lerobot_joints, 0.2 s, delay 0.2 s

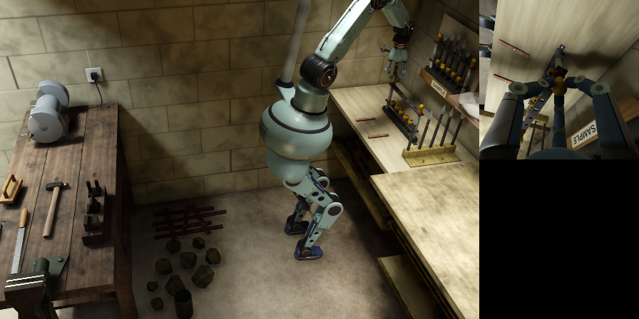R joints -24 27 97 -8 46 30, 461 205 909, 4 -2 -100, 100 -1 4, 20, tips 0 -17 146, 16 10 146, -16 10 146. Torso joints 242. Base. Camera -709 -1612 1963, 16 77 -62, 98 -20 0
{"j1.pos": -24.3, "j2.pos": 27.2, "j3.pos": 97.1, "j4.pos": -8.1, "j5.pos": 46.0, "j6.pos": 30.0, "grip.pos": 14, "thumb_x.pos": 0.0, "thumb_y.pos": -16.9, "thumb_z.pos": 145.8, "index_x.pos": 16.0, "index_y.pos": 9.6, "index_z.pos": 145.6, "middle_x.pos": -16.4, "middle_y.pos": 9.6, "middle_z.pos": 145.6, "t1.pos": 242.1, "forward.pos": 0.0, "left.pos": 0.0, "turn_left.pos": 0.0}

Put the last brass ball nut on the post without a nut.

{"j1.pos": -23.8, "j2.pos": 28.7, "j3.pos": 96.7, "j4.pos": -7.1, "j5.pos": 45.5, "j6.pos": 28.9, "grip.pos": 4, "thumb_x.pos": 0.0, "thumb_y.pos": -7.5, "thumb_z.pos": 141.8, "index_x.pos": 4.1, "index_y.pos": 2.7, "index_z.pos": 139.4, "middle_x.pos": -4.6, "middle_y.pos": 2.5, "middle_z.pos": 139.7, "t1.pos": 242.1, "forward.pos": -0.1, "left.pos": 0.1, "turn_left.pos": 0.0}
